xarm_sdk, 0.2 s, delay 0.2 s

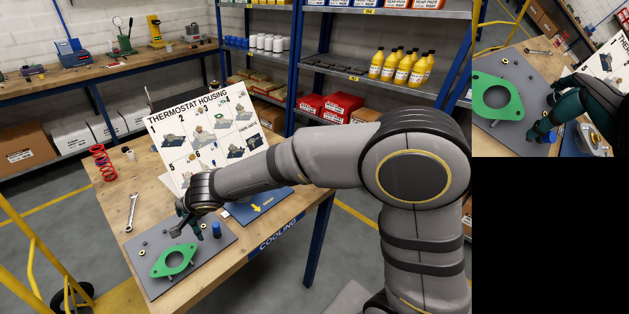R 501 126 82, 0 0 -100, 100 -1 0, 81, tips 13 -11 103, 17 89 104, 3 90 106. Base. Camera 96 264 583, 65 -48 -59, -63 -78 -6
arm.set_servo_cartesian([501.4, 125.5, 82.1, 179.8, 0.1, 89.3])
arm.set_gripper_position(850)
arm.move_thumb(12.7, -10.7, 103.2)
arm.move_index(17.4, 88.7, 104.3)
arm.move_middle(2.9, 89.6, 105.6)
base.move(0.0, 0.0, 0.0)

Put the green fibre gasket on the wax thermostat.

arm.set_servo_cartesian([484.8, 193.0, 52.7, 180.1, 0.0, 89.3])
arm.move_thumb(12.8, -10.2, 103.6)
arm.move_index(17.3, 88.1, 104.5)
arm.move_middle(3.0, 89.8, 105.5)
